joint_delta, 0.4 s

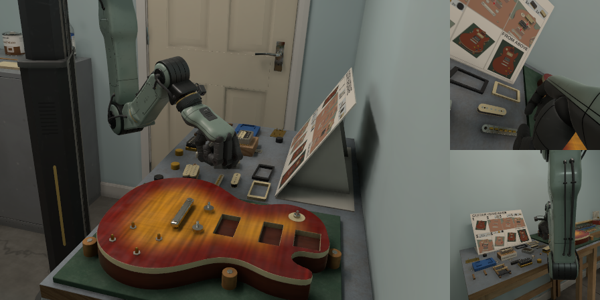R joints 66 -2 134 10 -91 -13, 305 -376 59, 4 -7 -100, 64 -76 8, 10, tips 22 36 129, 24 77 131, 8 52 89, -14 48 80. Torso joints 633. Base. Camera 83 -1264 498, 24 89 -39, 97 -24 5

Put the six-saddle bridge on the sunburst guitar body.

R492500472513478478501t500500500i499500500m499500500r500500500 B500500500
